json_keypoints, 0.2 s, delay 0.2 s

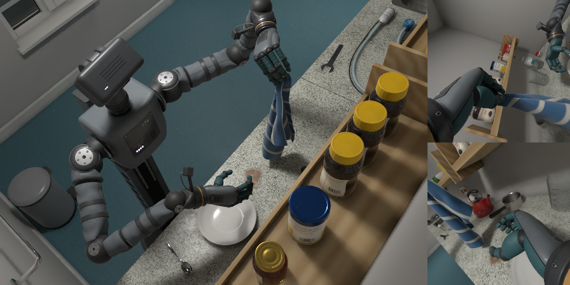R 440 88 1094, -18 88 -44, 98 20 0, 50, tips 15 15 124, 21 79 125, 4 79 125, -13 79 122, -28 82 109. L 440 295 1343, 71 -21 -67, -21 85 -48, 0, tips 14 -38 125, 22 -52 126, 3 -48 125, -13 -47 122, -28 -49 109. Camera 866 -317 2136, -45 36 -82, 76 64 -14
{"right": {"points": [461.8, -17.5, 1147.2, 405.9, 80.8, 1093.9, 474.4, 94.9, 1093.9], "thumb": [14.7, 14.5, 124.0], "index": [21.2, 79.5, 125.0], "middle": [4.1, 79.4, 125.0], "ring": [-12.9, 79.3, 121.8], "little": [-27.6, 81.6, 109.4]}, "left": {"points": [354.5, 320.5, 1423.5, 437.8, 303.9, 1338.1, 441.9, 286.9, 1347.8], "thumb": [14.3, -38.0, 125.0], "index": [22.0, -52.2, 126.2], "middle": [3.0, -48.1, 125.5], "ring": [-12.9, -46.7, 122.0], "little": [-28.0, -49.1, 109.2]}}

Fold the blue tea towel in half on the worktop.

{"right": {"points": [461.9, -17.7, 1147.4, 405.8, 80.5, 1094.0, 474.4, 94.7, 1094.0], "thumb": [14.8, 14.3, 124.0], "index": [21.1, 79.6, 125.0], "ring": [-12.8, 79.5, 121.8], "little": [-27.5, 81.8, 109.4]}, "left": {"points": [359.8, 335.7, 1423.6, 434.9, 296.5, 1338.0, 434.0, 278.9, 1347.6], "thumb": [20.0, -78.1, 103.2], "index": [18.6, -28.3, 115.0], "middle": [5.1, -37.1, 119.0], "ring": [-12.9, -47.5, 121.9], "little": [-27.8, -49.7, 109.1]}}
